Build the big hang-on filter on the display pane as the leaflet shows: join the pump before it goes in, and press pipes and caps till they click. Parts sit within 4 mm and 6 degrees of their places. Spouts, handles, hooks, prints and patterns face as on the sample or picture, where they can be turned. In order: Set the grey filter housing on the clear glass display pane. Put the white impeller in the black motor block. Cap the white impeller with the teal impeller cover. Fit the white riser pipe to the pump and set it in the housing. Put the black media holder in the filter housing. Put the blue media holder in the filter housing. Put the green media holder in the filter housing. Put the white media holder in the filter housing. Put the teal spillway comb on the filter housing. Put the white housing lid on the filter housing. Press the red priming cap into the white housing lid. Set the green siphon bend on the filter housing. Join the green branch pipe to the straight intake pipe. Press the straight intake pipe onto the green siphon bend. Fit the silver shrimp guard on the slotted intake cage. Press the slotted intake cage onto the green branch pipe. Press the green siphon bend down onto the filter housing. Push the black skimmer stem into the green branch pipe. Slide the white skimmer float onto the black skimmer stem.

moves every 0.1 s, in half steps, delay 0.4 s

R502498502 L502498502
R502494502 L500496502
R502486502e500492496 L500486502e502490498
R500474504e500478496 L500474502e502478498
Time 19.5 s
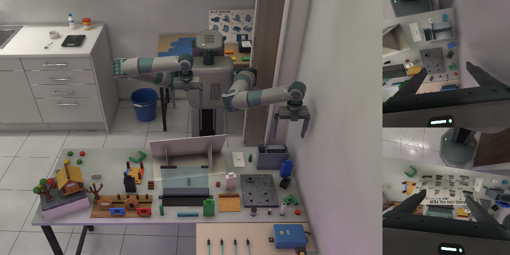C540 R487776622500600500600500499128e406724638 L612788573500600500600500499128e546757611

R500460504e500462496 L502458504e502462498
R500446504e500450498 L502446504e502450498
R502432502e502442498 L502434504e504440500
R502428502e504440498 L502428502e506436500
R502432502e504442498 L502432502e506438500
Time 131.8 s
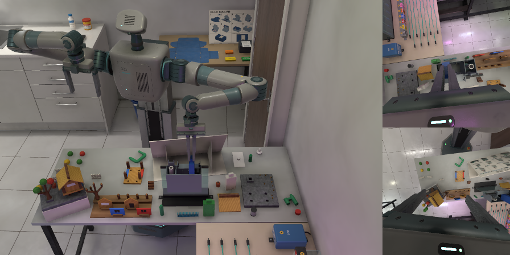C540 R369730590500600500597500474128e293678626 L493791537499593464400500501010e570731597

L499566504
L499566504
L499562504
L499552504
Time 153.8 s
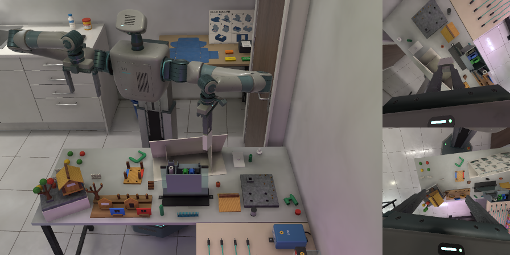C540 R369730590500600500597500474128e293678626 L510774568500600501456501410024e579733614

L403506414498462500500
L417514428498466500500
L435522444498474500500
L457526465498482500500
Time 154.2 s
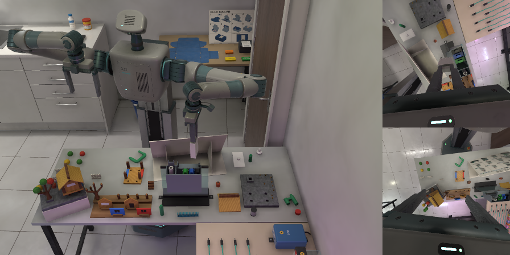C540 R369730590500600500597500474128e293678626 L494773553500600502479502402024e568725594

L477528483
L490524494e492500492
L496518501e497502497
hold
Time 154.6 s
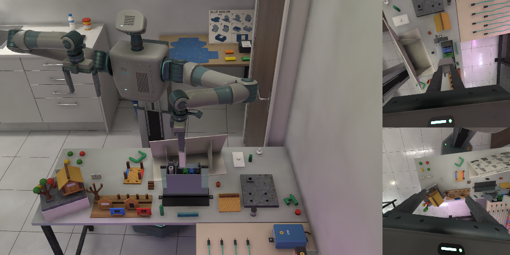C540 R369730590500600500597500474128e294678626 L481776541500600502497502400024e556722580

hold
hold
hold
L499498502
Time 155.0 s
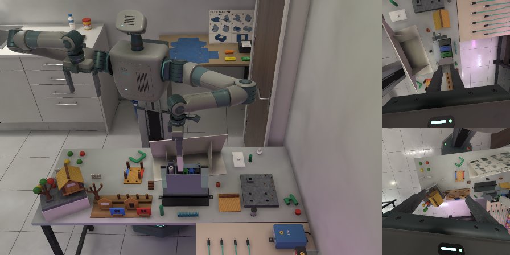C540 R369730590500600500597500474128e293678626 L479780540500600501500501400024e554722578

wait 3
L497504503
L497512503
L494522501
L492528500
L487528499
L487524497
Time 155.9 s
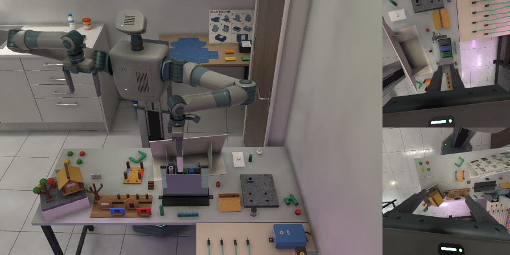C540 R369730590500600500597500474128e293678626 L479781540500600501500501400024e554723577

L489520498
L492518500
L495518503
L499518504
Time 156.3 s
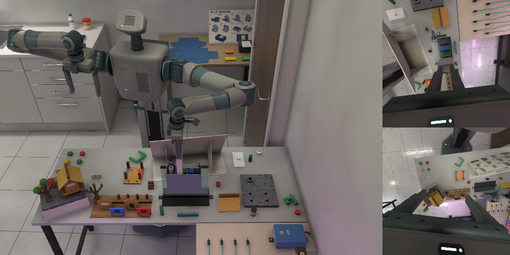C540 R369730590500600500597500474128e293678626 L478785539500600501500501400024e554724577

L499518504
L499514502
L499508502
hold
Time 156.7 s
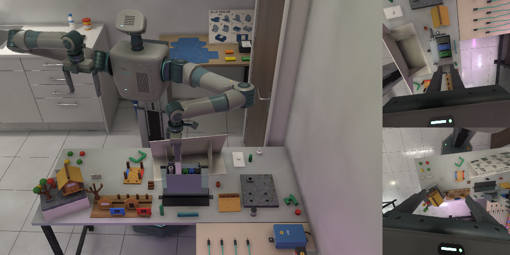C540 R369730590500600500597500474128e293678626 L477789539500600501500501400024e553726576

hold
L499498502
hold
hold
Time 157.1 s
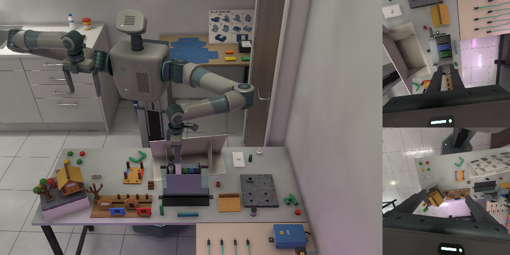C540 R369730590500600500597500474128e293678626 L477791539500600501500501400024e553726576

L499508502
L499520502
L499538504
L499554504
L499564504
L499568504e499524496
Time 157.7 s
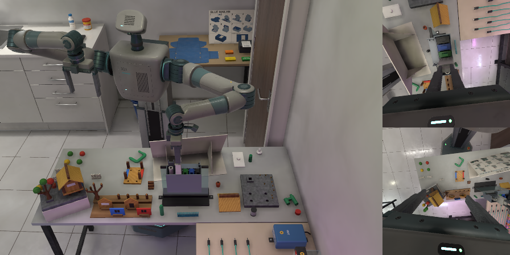C540 R369730590500600500597500474128e293678626 L477792539500600501500501400024e553727576

L499566502e499524496
L499562502e497522495
L499552502e497520495
L499540502e497514497
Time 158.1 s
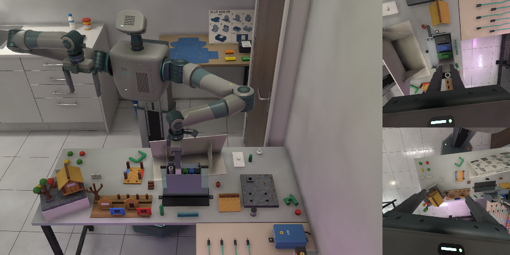C540 R369730590500600500597500474128e293678626 L477802539500600501500501400024e553731575

Re501504498 L499528504
L499518502
hold
hold
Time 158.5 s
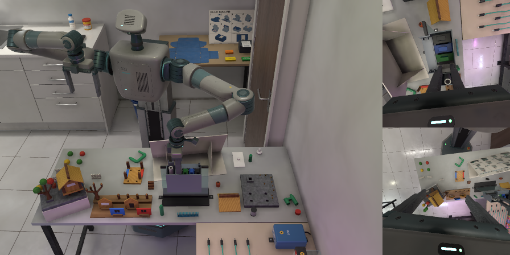C540 R369730590500600500597500474128e293678626 L477811539500600502500502400024e553734575

hold
hold
L499500502500500500510
L499500502500500500505
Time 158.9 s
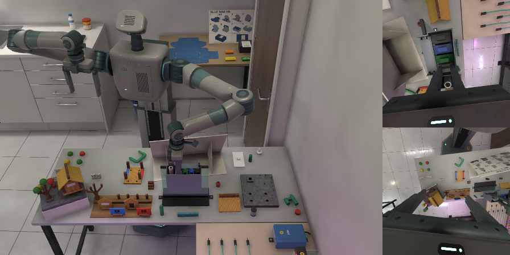C540 R369730590500600500597500474128e294678626 L477814539500600501500501400024e553734575

hold
hold
L499496504
L503488503
L505480503
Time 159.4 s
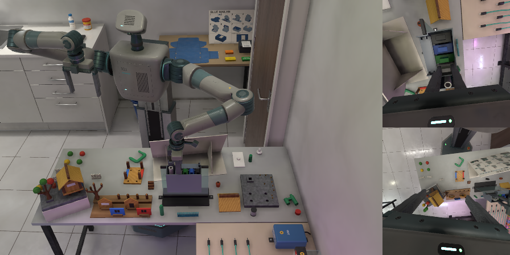C540 R369730590500600500597500474128e293678626 L477814539500600501500501400029e553734575

L505472503
L503464503
L500444502
L498424500
L501410496500500502500
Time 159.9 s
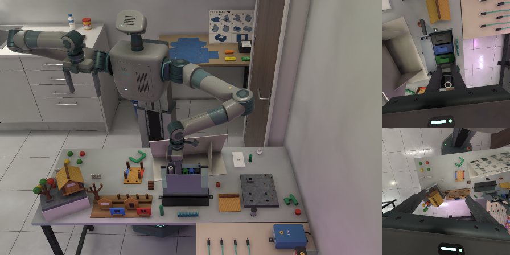C540 R369730590500600500597500474128e293678626 L477813539500600501500501400029e553734575

L507410488503500505500
L520432471509502510500
L531462449512504516510
L542500426515506521500
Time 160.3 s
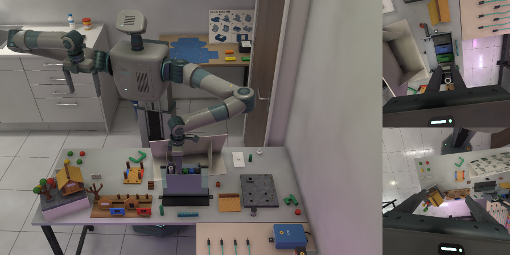C540 R369730590500600500597500474128e293678626 L478804539500600501500501400029e554730576

L551530412517506527500
L555556404516504531500
L556574408512502534500
L552594424506500534500
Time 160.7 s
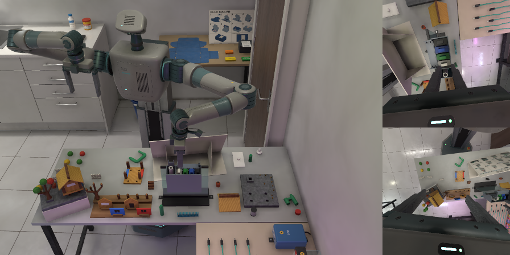C540 R369730590500600500597500474128e293678626 L480794535495600505499505400040e555728577

L545608440502498534500
L538622462495496532500
L530630480492492529500
L523638503489490523500e521556528
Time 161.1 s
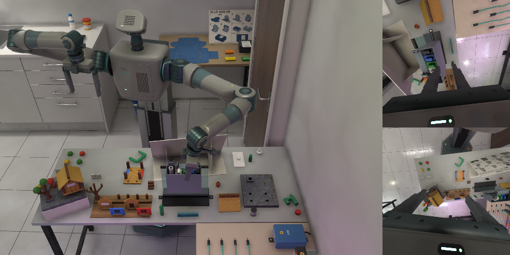C540 R369730590500600500597500474128e293678626 L488801520479597515494514401039e555734577

L519640518488490519500e522552532
L518638531485490514500
L515634537484490510500
L512624540485490508500
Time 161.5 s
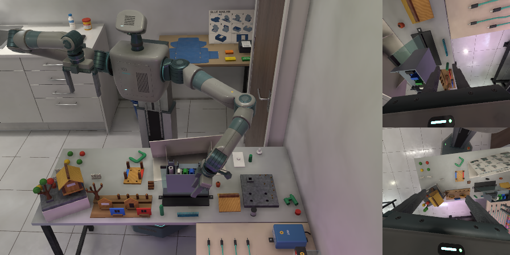C540 R369730590500600500597500474128e293678626 L495820512462591515493514401039e556743578

L509608537487492505500
L501582529491494504500
L496560519492496502500
L495536512
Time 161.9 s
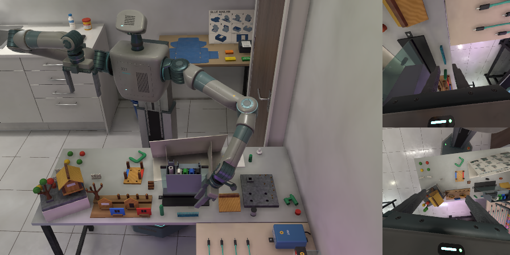C540 R369730590500600500597500474128e293678626 L498842515453588507497507400039e560751584

L493520506
L495508503
hold
hold
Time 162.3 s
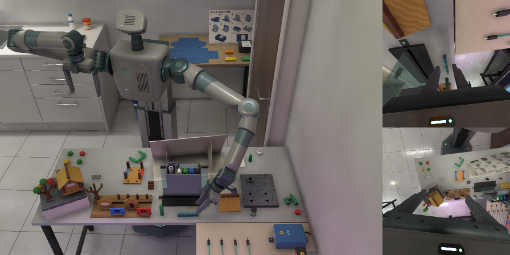C540 R369730590500600500597500474128e293678626 L499859520450587500501500400039e562757588

hold
hold
hold
hold
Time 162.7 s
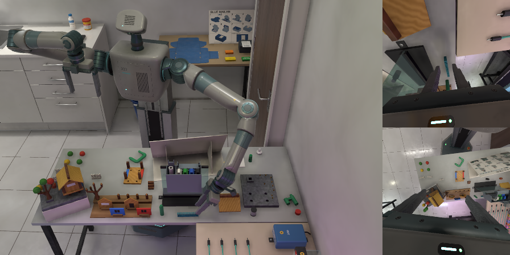C540 R369730590500600500597500474128e293678626 L498861520450587499501500400039e562758588

L492506502
L484516502
L476530502
L471538501
L476536502
L482526502
hold
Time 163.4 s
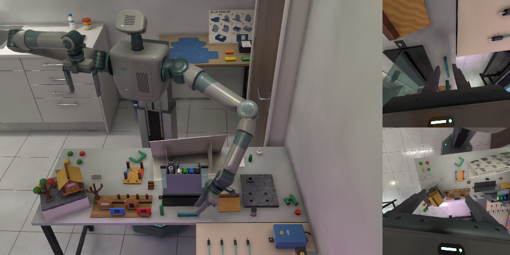C540 R369730590500600500597500474128e293678626 L497862520450587499501500400039e561759587

L495506503
hold
hold
hold
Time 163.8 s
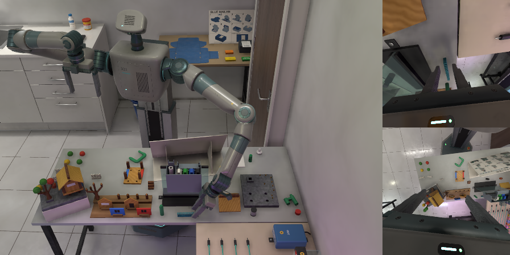C540 R369730590500600500597500474128e293678626 L493868520450587499501500400039e558762585

L498498500500498500460
hold
hold
L499496502500500498500
hold
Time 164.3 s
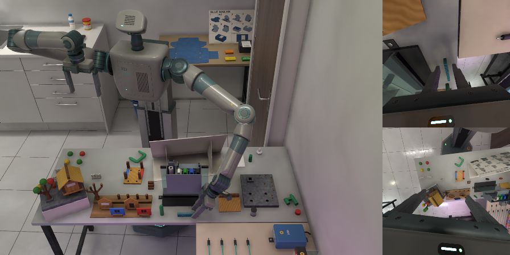C540 R369730590500600500597500474128e293678626 L493869520450586499501500400039e558763585

L499488502
L499478502
L500460500
L502442500502500501500
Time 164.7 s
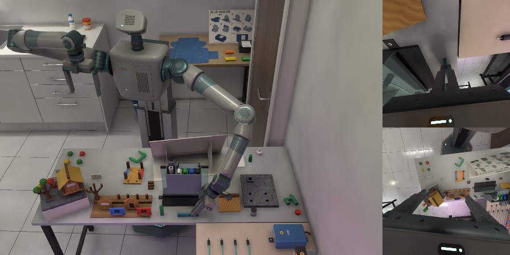C540 R369730590500600500597500474128e293678626 L493869520450586499502500400008e558763585

L508420492503500505500
L517404484506500509500
L527388475507500513500
L535378467508498515500
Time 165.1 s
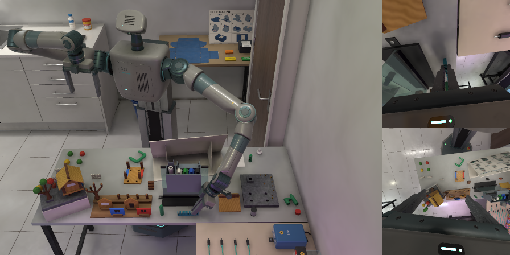C540 R369730590500600500597500474128e293678626 L493865520450587499501500400008e559761585

L542374463508500517500e503464495
L547370464508500517500e501468494
L549368465508500515500e497468488
L551368471507500513500
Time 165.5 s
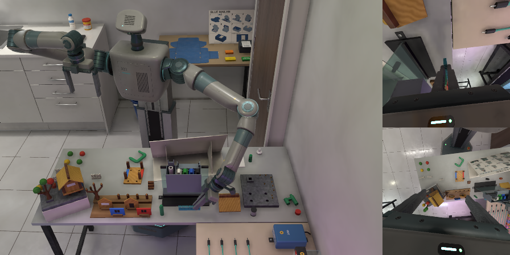C540 R369730590500600500597500474128e293678626 L496850517446584502502503400008e562756587

L550368478505500511500
L549368488504502509500
L541370507
L533376525
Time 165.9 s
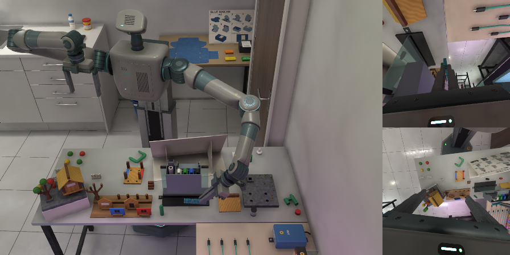C540 R369730590500600500597500474128e293678626 L504830511439579505502508400008e563751587

L515390552500502500500
L497406575497504497500
L476432596496504493500
L459454611495502489500
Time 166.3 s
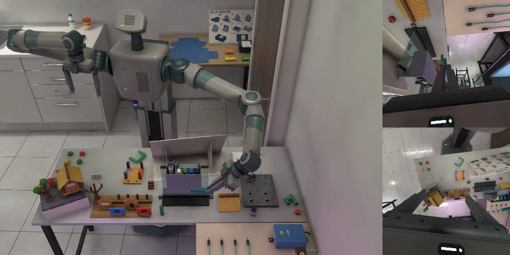C540 R369730590500600500597500474128e293678626 L512809509435576507501510400008e564745588

L444478618494502485500
L437494622492502485500
L434508619492502485500
L437516612492502485500
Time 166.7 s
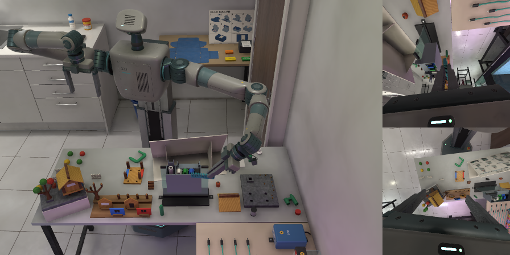C540 R369730590500600500597500474128e293678626 L511795520438578506500508400008e571740597

L444524594495502487500
L456530574496500491500
L471530548499500494500
L482528529
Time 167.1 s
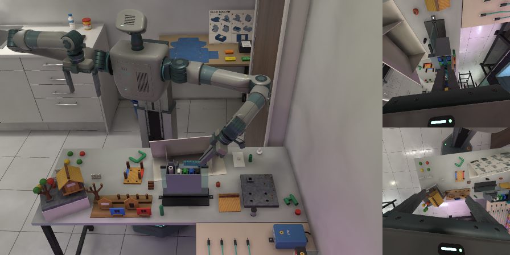C540 R369730590500600500597500474128e293678626 L502795539445583503500504400008e578738611

L491520514
L496514507
hold
hold
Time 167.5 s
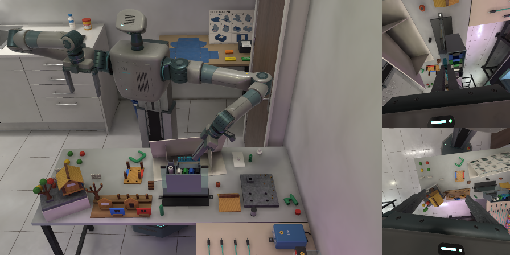C540 R369730590500600500597500474128e293678626 L496799550450586501500501400008e580737617

hold
L499498502
hold
hold
